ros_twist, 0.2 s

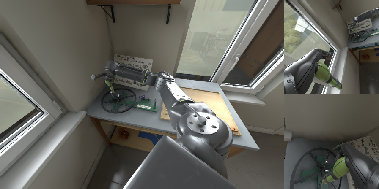R 631 -312 178, -1 -2 -100, 99 -14 0, 71, tips 15 -12 123, 15 105 124, 6 43 75, -10 40 66, -22 39 60. L 207 271 499, 24 -11 -97, -87 43 -26, 96, tips 15 12 123, 21 -106 124, 4 -106 125, -13 -107 122, -28 -104 102. Base. Head -48 42. Camera 78 -62 617, 50 -55 -67, -74 -67 0

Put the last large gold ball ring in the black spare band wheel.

right_twist: {linear: {x: -0.075, y: -0.044, z: 0.001}, angular: {x: -0.01, y: -0.01, z: -0.12}}
right_gripper: {position: 0.045}
right_thumb: {thumb_x: 0.000, thumb_y: 0.053, thumb_z: -0.016}
right_index: {index_x: 0.000, index_y: -0.054, index_z: -0.013}
right_middle: {middle_x: 0.000, middle_y: 0.000, middle_z: 0.000}
right_ring: {ring_x: 0.000, ring_y: 0.000, ring_z: 0.000}
right_little: {little_x: 0.000, little_y: 0.000, little_z: 0.000}
left_twist: {linear: {x: 0.001, y: 0.002, z: -0.001}, angular: {x: 0.00, y: 0.00, z: 0.00}}
left_gripper: {position: 0.096}
left_thumb: {thumb_x: 0.000, thumb_y: 0.000, thumb_z: 0.000}
left_index: {index_x: 0.000, index_y: 0.000, index_z: 0.000}
left_middle: {middle_x: 0.000, middle_y: 0.000, middle_z: 0.000}
left_ring: {ring_x: 0.000, ring_y: 0.000, ring_z: 0.000}
left_little: {little_x: 0.000, little_y: 0.000, little_z: 0.000}
cmd_vel: {linear: {x: 0.000, y: 0.000}, angular: {z: 0.00}}
head: {pan: 0.00, tilt: 0.00}
